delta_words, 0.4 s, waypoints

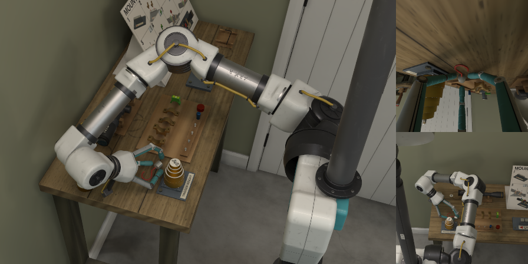R -34 1073 834, 53 63 57, -44 -37 82, 33, tips 0 -22 200, 20 12 200, -20 12 200. Camera 1092, 6 74 67, 100 -8 0

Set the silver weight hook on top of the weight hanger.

R down 4 away 2 tipaway 4 ccw 1 tipright 2 close 15t500508500i493495499m508495500
